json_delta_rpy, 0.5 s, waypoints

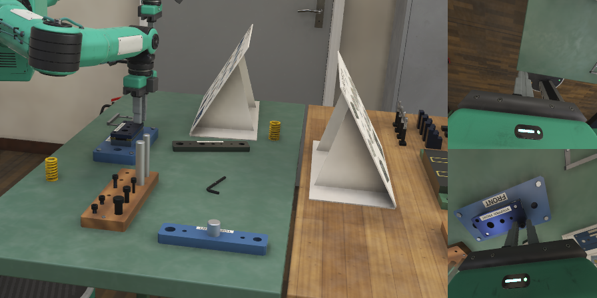R 424 -295 74, 0 0 -100, 46 89 0, 18. L 481 263 182, 0 0 -100, -29 -96 0, 0. Base. Camera 363 -1947 582, 16 93 -34, 99 -16 5

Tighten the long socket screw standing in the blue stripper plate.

{"right": {"position": {"x": 0.2, "y": 0.1, "z": 0.8}, "rotation": {"roll": 0.0, "pitch": -0.1, "yaw": 67.9}}, "left": {"position": {"x": 0.0, "y": -0.1, "z": 0.1}, "rotation": {"roll": 0.0, "pitch": -0.1, "yaw": 0.0}}}
